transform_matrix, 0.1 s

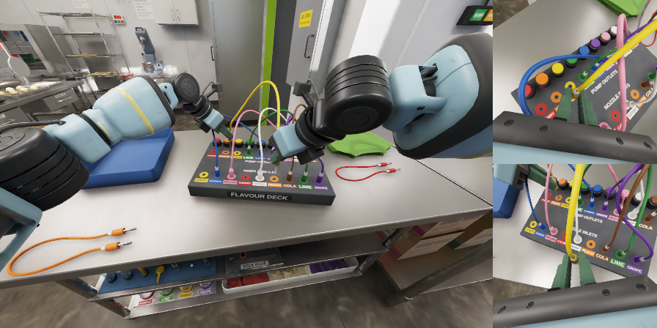R 540 -77 1057, 52 28 -80, 47 -88 -1, 14. L 739 64 1015, 35 -50 -80, -82 -57 0, 13. Base. Head 0 37. Camera 215 0 1283, 80 0 -60, 0 -100 0
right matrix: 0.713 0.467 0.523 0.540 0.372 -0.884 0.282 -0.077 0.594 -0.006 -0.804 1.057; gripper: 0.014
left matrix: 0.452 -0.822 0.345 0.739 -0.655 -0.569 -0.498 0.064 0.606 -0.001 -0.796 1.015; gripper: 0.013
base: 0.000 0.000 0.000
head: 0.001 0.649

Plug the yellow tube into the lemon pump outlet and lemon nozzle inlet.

right matrix: 0.723 0.435 0.536 0.549 0.352 -0.900 0.257 -0.079 0.594 0.003 -0.804 1.060; gripper: 0.000
left matrix: 0.457 -0.818 0.350 0.754 -0.645 -0.576 -0.502 0.051 0.612 0.004 -0.791 0.997; gripper: 0.000
head: -0.002 0.649
